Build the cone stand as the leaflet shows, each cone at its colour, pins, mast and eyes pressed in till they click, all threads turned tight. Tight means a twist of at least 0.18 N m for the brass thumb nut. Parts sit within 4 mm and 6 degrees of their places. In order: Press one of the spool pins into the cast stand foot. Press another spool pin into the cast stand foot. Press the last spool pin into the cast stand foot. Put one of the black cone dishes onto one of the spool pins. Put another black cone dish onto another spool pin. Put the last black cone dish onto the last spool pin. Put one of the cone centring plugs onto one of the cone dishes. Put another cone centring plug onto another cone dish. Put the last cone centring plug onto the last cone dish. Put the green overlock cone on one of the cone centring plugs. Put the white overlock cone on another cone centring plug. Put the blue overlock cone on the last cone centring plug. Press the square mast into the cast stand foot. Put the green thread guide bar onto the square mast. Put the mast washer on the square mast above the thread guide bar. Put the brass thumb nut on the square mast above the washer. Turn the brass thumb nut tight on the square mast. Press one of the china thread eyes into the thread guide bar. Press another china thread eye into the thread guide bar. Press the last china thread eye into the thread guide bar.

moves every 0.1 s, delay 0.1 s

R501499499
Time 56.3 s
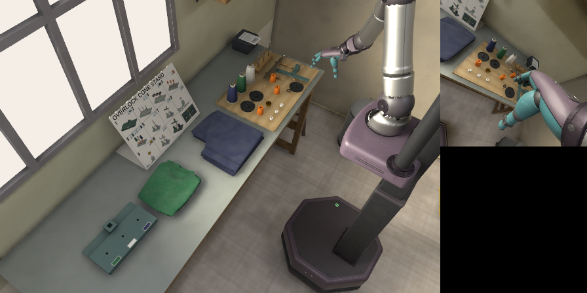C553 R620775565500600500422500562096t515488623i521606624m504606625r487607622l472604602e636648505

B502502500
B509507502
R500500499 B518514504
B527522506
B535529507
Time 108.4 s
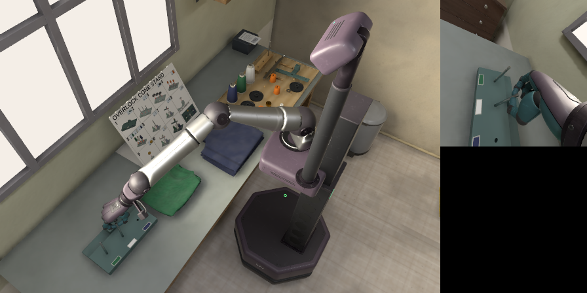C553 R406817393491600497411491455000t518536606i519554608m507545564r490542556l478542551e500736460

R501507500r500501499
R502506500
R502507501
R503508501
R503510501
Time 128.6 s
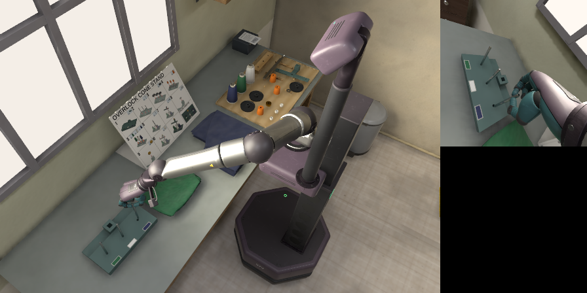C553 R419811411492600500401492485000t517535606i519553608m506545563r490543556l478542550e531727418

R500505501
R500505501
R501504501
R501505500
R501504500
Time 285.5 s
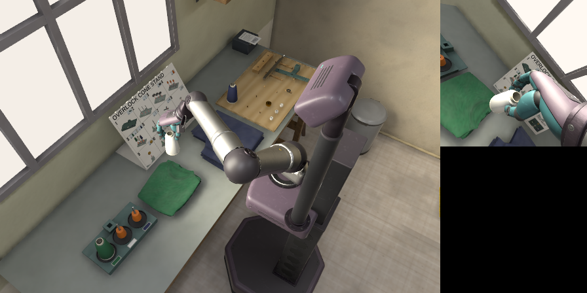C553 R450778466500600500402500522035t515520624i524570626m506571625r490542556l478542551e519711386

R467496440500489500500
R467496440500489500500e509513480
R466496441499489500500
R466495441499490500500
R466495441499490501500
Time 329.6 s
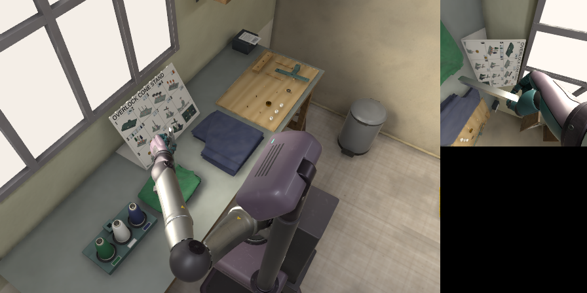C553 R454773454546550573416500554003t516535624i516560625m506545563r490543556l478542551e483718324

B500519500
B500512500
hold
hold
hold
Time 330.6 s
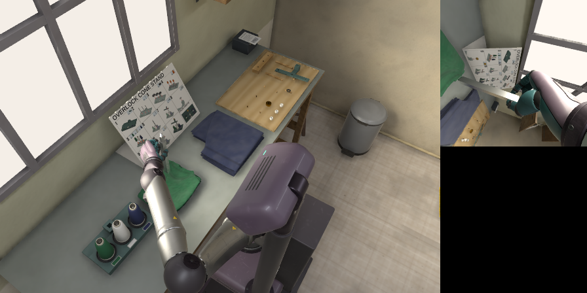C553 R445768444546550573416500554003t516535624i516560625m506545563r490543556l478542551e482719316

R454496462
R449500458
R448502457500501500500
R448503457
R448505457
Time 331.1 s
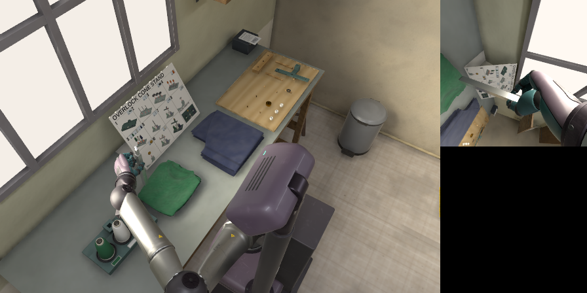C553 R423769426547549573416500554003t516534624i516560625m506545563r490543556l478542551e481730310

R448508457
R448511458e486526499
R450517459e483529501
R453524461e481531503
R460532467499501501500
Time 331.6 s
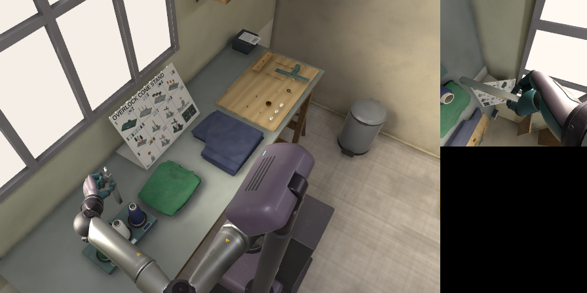C553 R402775409547549573416500554003t516534624i516560625m506545563r490543556l478542551e476742309

R469537474
R480536483
R489531490
R496522496
R500514499
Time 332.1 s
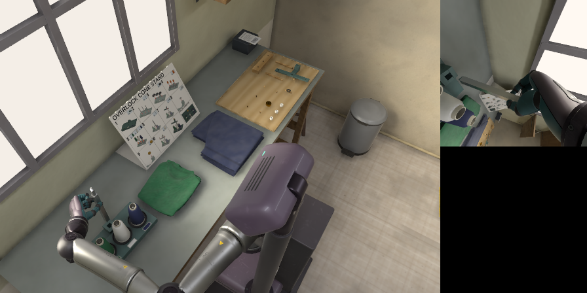C553 R393789402548550572417500555003t516534624i516560625m506545563r490543556l478542551e471752310

hold
R502502500
hold
hold
hold
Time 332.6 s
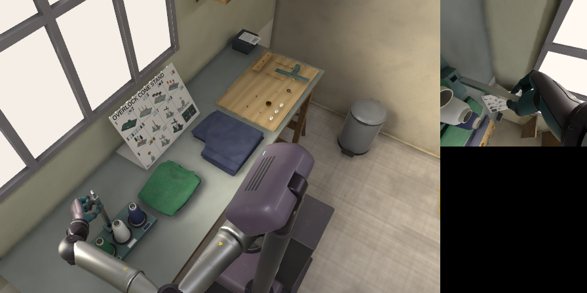C553 R393791402547550572417500555003t516534624i516560625m506545563r490543556l478542551e471753310

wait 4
R501498500
hold
hold
Rt499516494
hold
hold
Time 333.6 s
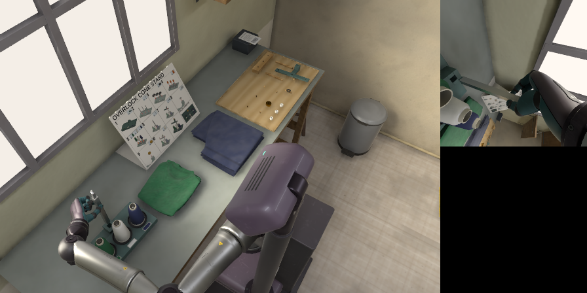C553 R393791402547550572417500555003t515534624i516560625m506545563r490543556l478542551e471753310

R502500500
R502502500500499499500
R502504500499499498500
R502505500
R502505500t502516495
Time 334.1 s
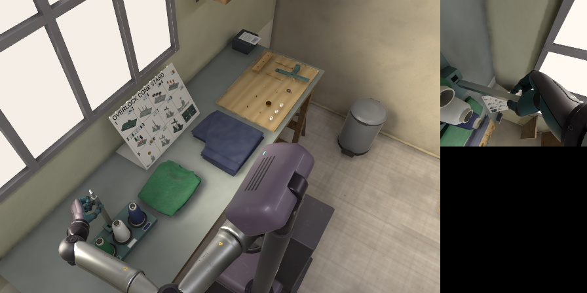C553 R393792401548550572416501554003t514534624i516560625m506545563r490543556l478542551e471752310

R502505500
R502505500
R501505500
R501505501
R501504501
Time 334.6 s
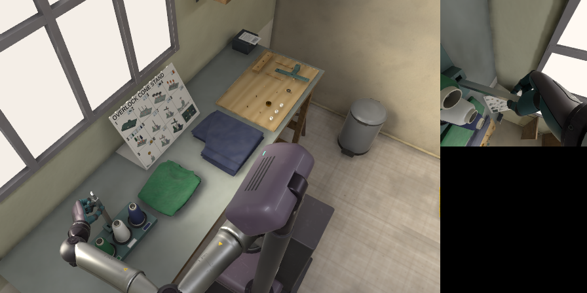C553 R393795401548550572416502554003t515534624i516560625m506545563r490543556l478542551e470754310

R501504500
R502505500
R502507500
R501499500
R501498500
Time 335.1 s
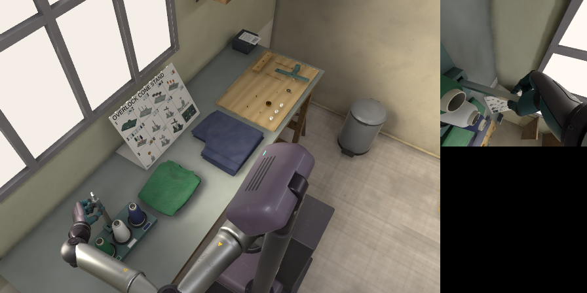C553 R393796401547550572416501554003t513535624i516560625m506545563r490543556l478542551e470755310

Rt505516495
hold
hold
hold
R502495500
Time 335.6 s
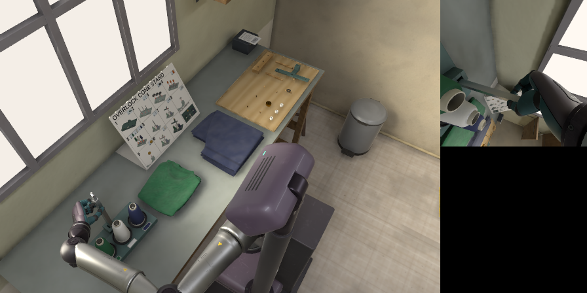C553 R393796401548550572416502554003t514534624i516560625m506545563r490543556l478542551e470754310

R502491500
hold
hold
hold
hold
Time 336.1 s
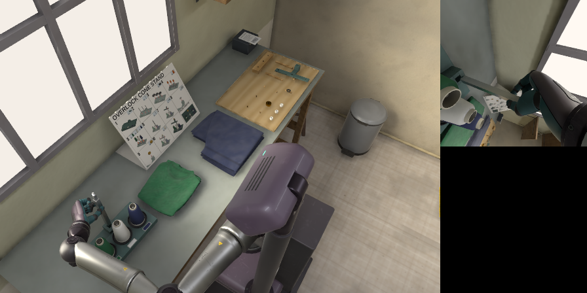C553 R393794401548550572416502554003t516534624i516560625m506545563r490543556l478542551e471753310

R501498501
hold
hold
hold
hold
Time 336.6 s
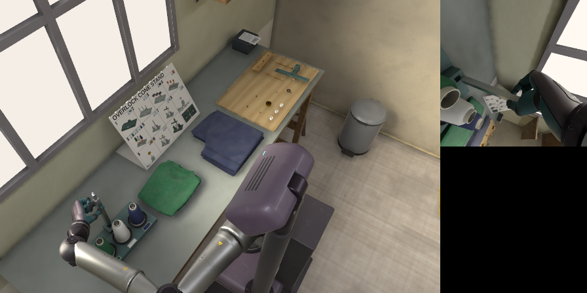C553 R393794401548550572416502554003t516534624i516560625m506545563r490543556l478542551e470753310

R501499500499500499500
hold
R501499500499500498500
R502500500499500498500
R502501500
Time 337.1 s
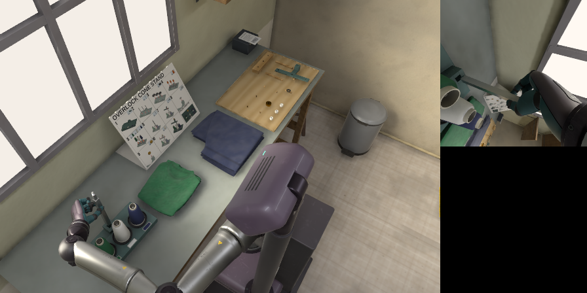C553 R393794401549550571416504554003t516534624i516560625m506545563r490543556l478542551e470752311

R502502500499500499500t501516494
R501503500
R501503500
R501504501
R502504501
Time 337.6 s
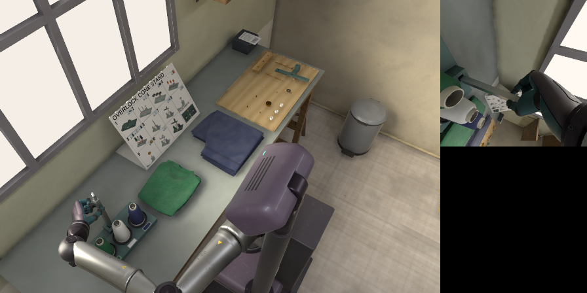C553 R393795401549550571416505554003t516534624i516560625m506545563r490543556l478542551e470752311

R502505501
R502505500
R501506500
R501506500
R501506500
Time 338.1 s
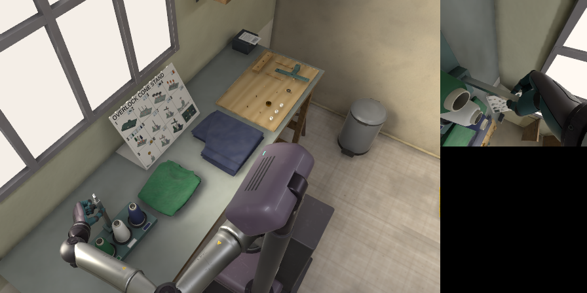C553 R393799401549550571416505554003t516534624i516560625m506545563r490543556l478542551e469754311

R501505500
R501505500
R501506500
R502506500
R502506500
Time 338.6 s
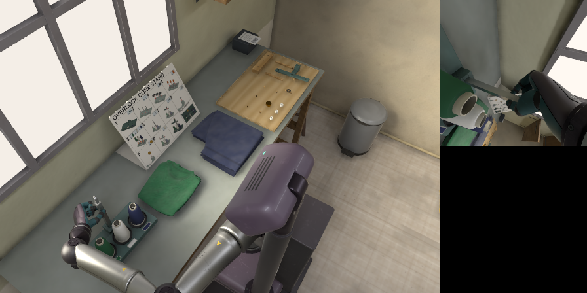C553 R393802401549550571416505554003t516534624i516560625m506545563r490543556l478542551e469755311

hold
hold
Rt500516494
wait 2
R501500500500499500500t502526489i505475489r500500501
R502502499500497500500t504537481i508464480
R502504499t504538480i508463479
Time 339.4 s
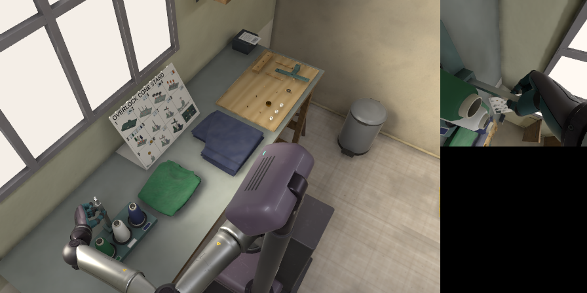C553 R393803401548550572416505553002t516535624i516559625m506545563r490543556l478542551e469756311

R503504499
R502504500500499500500r500500499
R502504500
R502505500
R502506500
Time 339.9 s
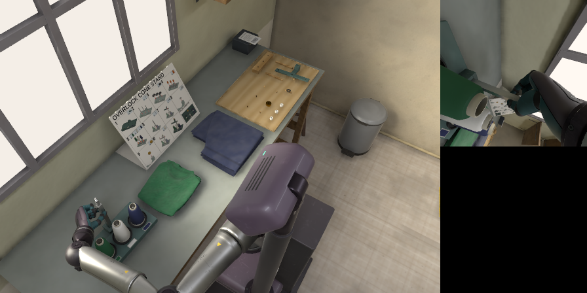C553 R393804401547550573415505552002t515536624i516560625m506545563r490543556l478542551e470757310

R503508500
R503509500
R503510500
R503510500
hold
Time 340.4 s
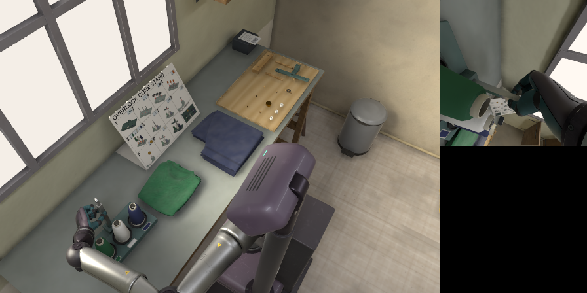C553 R393805401547549573414504552001t514536623i516560625m506545563r490543556l478542551e470758310

hold
R502507501498500499500
R502505501
R502504501
hold
hold
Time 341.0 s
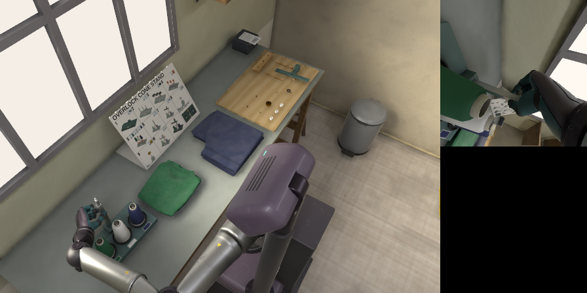C553 R393805401546550573414505551001t513536623i515561625m507545563r490543556l478542551e470757310

R503504501t503520493i504479492
Rt499500500i500499500
R503503501t500498500i500502500
R503501501t500496500i499504500
R502492501t502488500i500509499m500500502r500499502l500499501
R502482500t502484500i500514499m500500504r500497503l500500503e502494499
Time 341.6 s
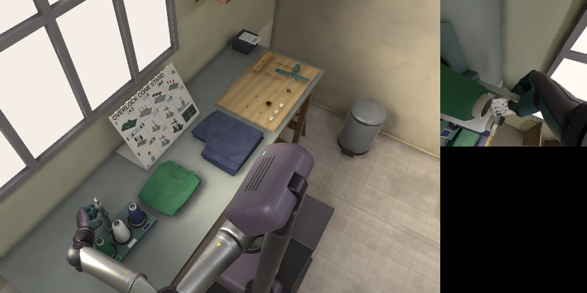C553 R393805401547550573414506551010t513531624i515566625m506545563r490543556l478542551e470756310

R501469500t501488501i500509500m500499504r500498506l500499503
R501458500i500503500m500499508r500499504l501498506
R501447501m500499507
R501441501t501500500r500500502l500500503
R502443501m500500502r500500502l500500502
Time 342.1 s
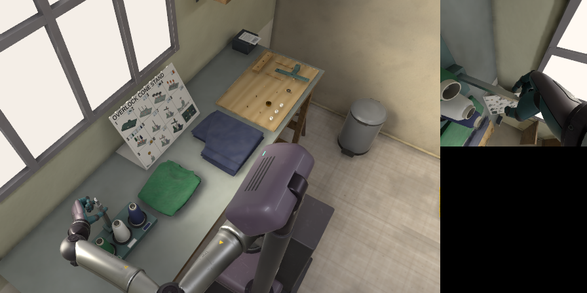C553 R393785401547550573414506551025t515519624i515575625m506543573r490540563l478540558e472747311

R502451500r500500502
R502463500r500500502
R501475500r500500502
R501486501r500500502
hold
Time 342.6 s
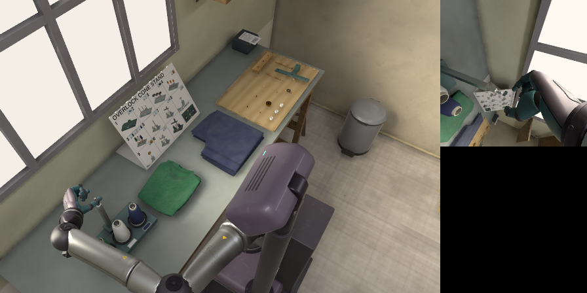C553 R393772401547550573414506551025t515519624i515575625m506543574r490540566l478539559e473738312

hold
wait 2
B500495500
B500487500
B500476500
B500467499
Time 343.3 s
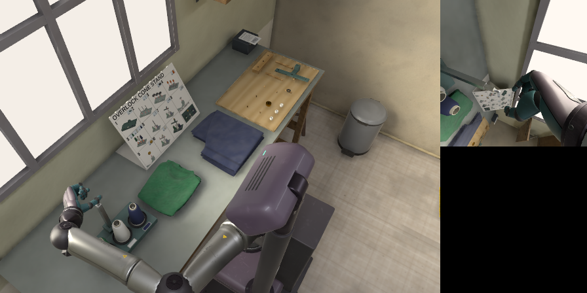C553 R396772405547550573414506551025t515519624i515575625m506543574r490540566l478539559e476738316

B500458499
B501450499
B501443499
B501437499
B500433499
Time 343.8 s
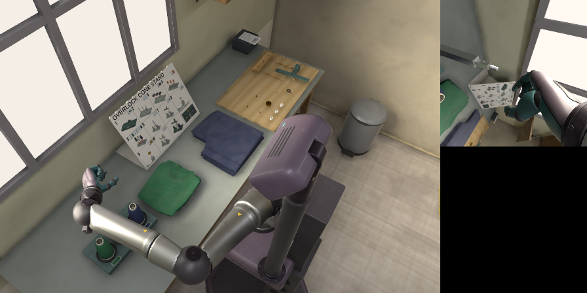C553 R410772428547550572415506552025t515519624i515575625m506543574r490540566l478539559e489738339

B500429499
B501427499
B501427499
B501428499
B500430499
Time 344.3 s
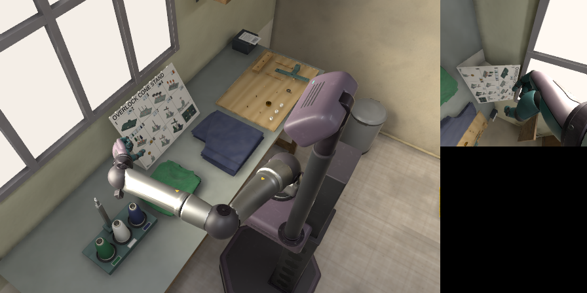C553 R430772460548550572415506552025t515519624i515575625m506543574r490540566l478539559e509738371

B501433499
B501438499
R501499500 B501444499
B500451499
B500459499
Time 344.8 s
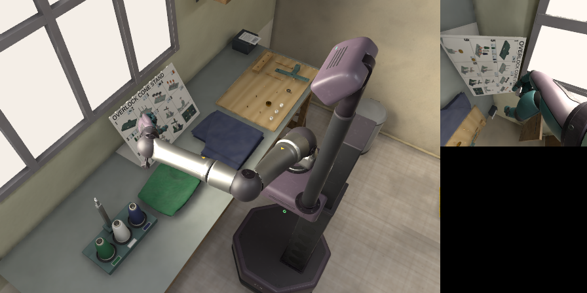C553 R445772485548550572415506552025t515519624i515575625m506543574r490540566l478539559e525738397

B500468499
B500477500
B500487500
hold
hold
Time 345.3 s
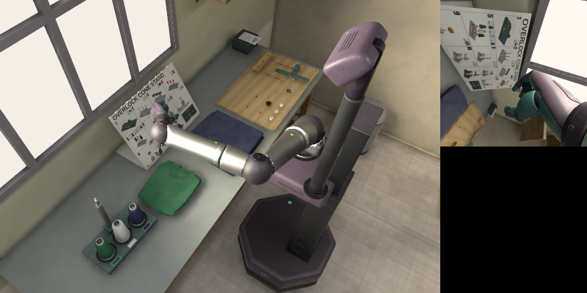C553 R452772496548550572415506552025t515519624i515575625m506543574r490540566l478539559e531738406

hold
hold
hold
R502492501
R503486501
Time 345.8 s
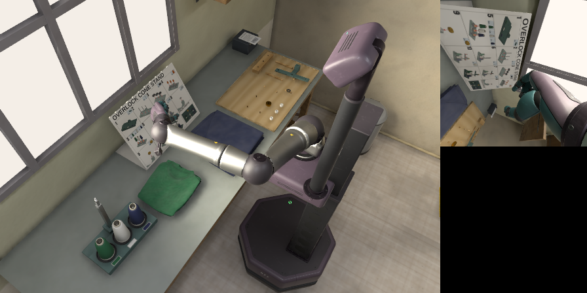C553 R452772495548550572415506552025t515519624i515575625m506543574r490540566l478539559e531738406

R508482506499501501500
R515484513499503501500
R524491524498505501500
R533497532497506501500
R540504540496508502500
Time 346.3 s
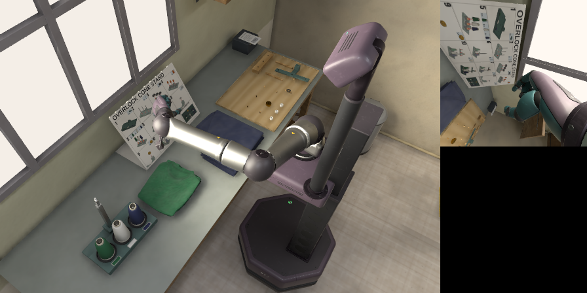C553 R457767500550552569417506555025t515519624i515575625m506543574r490540566l478539559e532732407

R545508544496509503500e500490505
R548512547495511504500e497491508
R549514547495511504500e494492511
R549515547494512505500
R549514547495513505500
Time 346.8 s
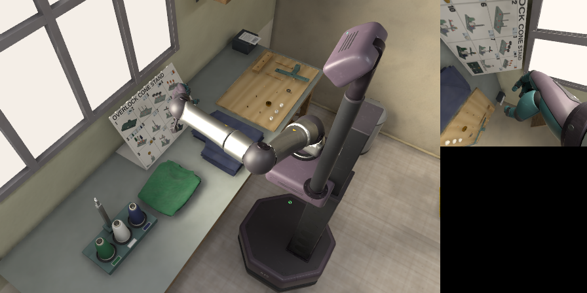C553 R476771519557559558426506566025t515519624i515575625m506543574r490540566l478539559e531727411

R549514548494514505500
R549514548494514506500
R549514548494515506500
R549514548495515507500e481490533
R549514548495516507500
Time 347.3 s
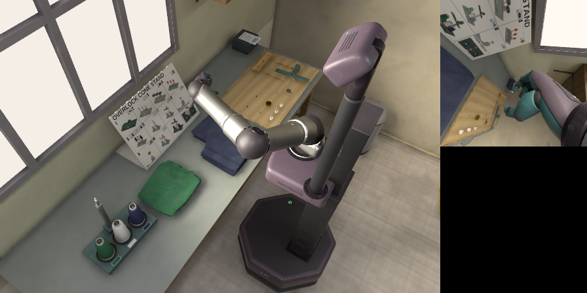C553 R497778539562568539441507580025t515519624i515575625m506543574r490540566l478539559e525721424

R549514548495516507500
R549514548495517508500
R549514548496517509500
R550514548496517509500
R550514547496517509500
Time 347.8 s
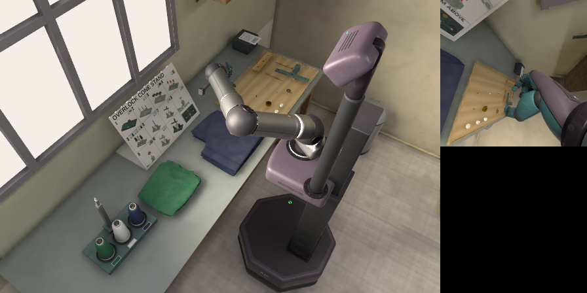C553 R518785559561577519461508592025t515519624i515575625m506543574r490540566l478539559e517716445

R550514547497517509500e492493560
R550514548497517510500e495495562
R550514548498517510500
R551514548498517510500
R551514547499517510500
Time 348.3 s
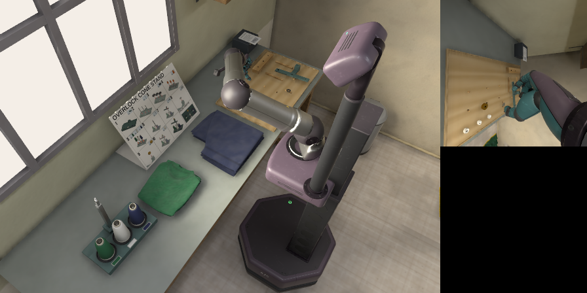C553 R538792579552586500485509598025t515519624i515575625m506543574r490540566l478539559e515714472

R551515547499517510500
R551514547500517510500
R550515547500516510500
R551515546501516509500e518512563
R551515545501516509500e521515561
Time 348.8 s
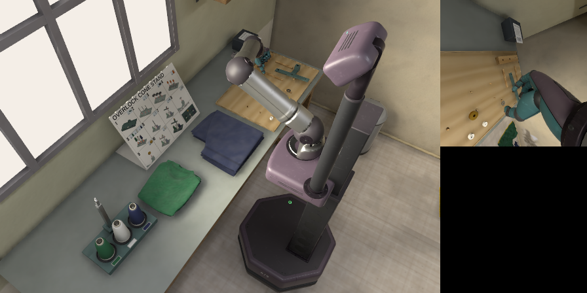C553 R559798599537592487509511599025t515519624i515575625m506543574r490540566l478539559e522715501

R551515545502516509500e524518559
R550514545502515509500e529519557
R551514545502515508500
R550514545503514508500
R550515545503514508500
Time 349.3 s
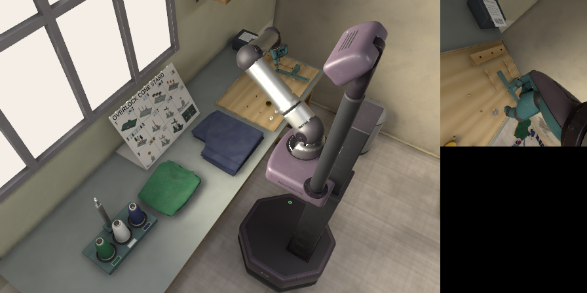C553 R580805618522596481530512595025t515519624i515575625m506543574r490540566l478539559e534724525

R550515545503513507500
R549517544503512507500
R548520543503511506500
R545524540504510505500
R541529536503509505500e545543532
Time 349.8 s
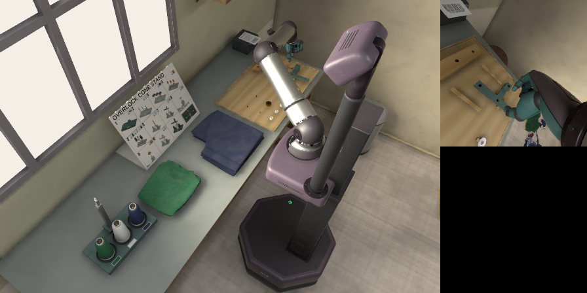C553 R600813638508598482546512588025t515519624i515575625m506543574r490540566l478539559e554737545

R532532528503508504500
R523532519502506503500
R512527510502504502500
R505520504
R502511500502501501500
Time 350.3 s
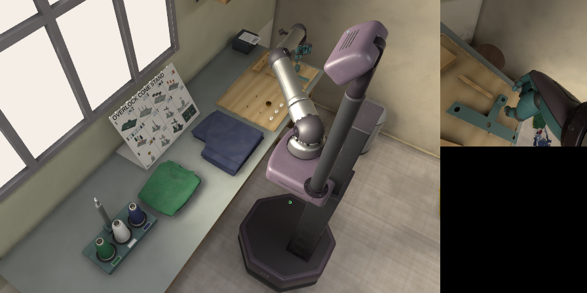C553 R611827648502599484554513583025t515519624i515575625m506543574r490540566l478539559e566751552

hold
hold
hold
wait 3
R499498498
hold
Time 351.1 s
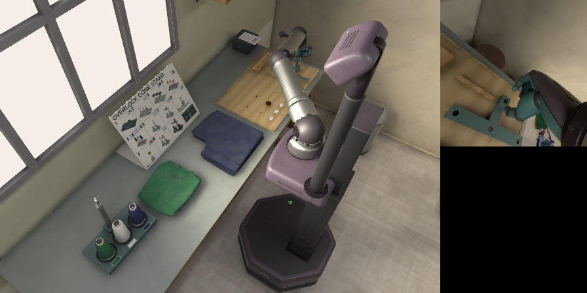C553 R611828648501599485554512583025t515519624i515575625m506543574r490540566l478539559e565751552

hold
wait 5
R500504497
R500510496
R500517494500501500500
R500520494
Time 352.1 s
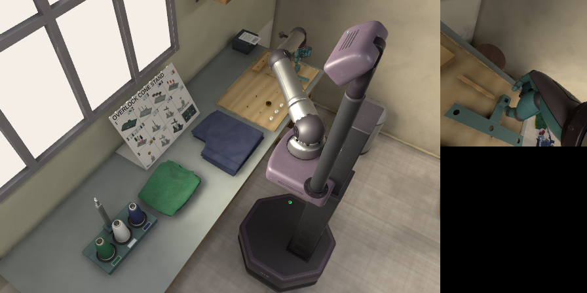C553 R611830648501599485554512583025t515519624i515575625m506543574r490540566l478539559e565752552

R500518495
R500514495500500499500
R500507497
hold
hold
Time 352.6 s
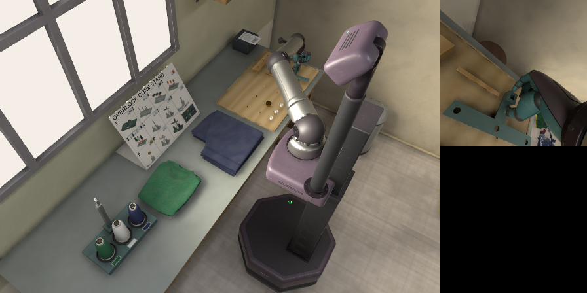C553 R611837646502599485555512583025t515519624i515575625m506543574r490540566l478539559e564755552

hold
Rt500505500i500496500
hold
R500499499i500496500
Rt500504500i500496500
Rt500504500i500496500
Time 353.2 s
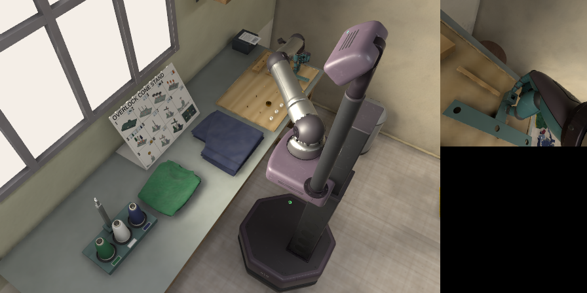C553 R611837646502599485555511583018t515524624i515571625m507543574r490540566l478539559e564755552

Rt500504500i500496500
Rt500504500i500496500
Rt500504500i500496500
Rt500501500i499500500
Rt500507498i500494498m500500499r500500499
R500499499t501514496i502487496m500500497r500500497l501500497
Rt501518494i503483494
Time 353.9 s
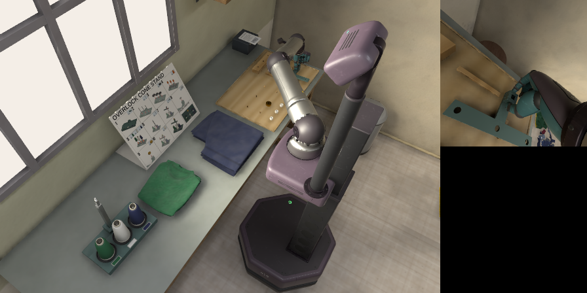C553 R611837646502599485555512583010t515529624i515565625m507543572r490540564l479539558e564755552

R500498499m500500497r500500497
R500492499t501517495i502483495m500500497r500500497l501500498
R500485499m500500497l501501498
R500476499m500500497r500500497l500500498
R500471499m500500497l500500498
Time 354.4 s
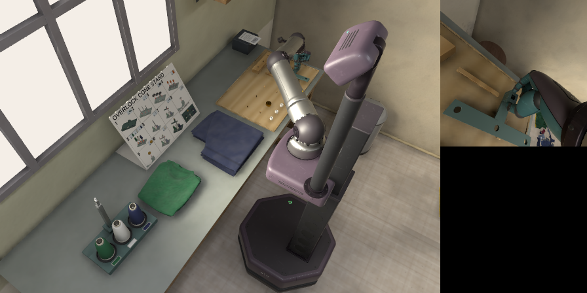C553 R611832646502599485555511583010t515529624i515564625m507544567r490540560l479540554e563752552

R500472499t502518494i503484495m500500497r500501497l500500498
R500479498
R501487498m500501498r500501498l500501498
hold
Rt501518494m500501498r499501499
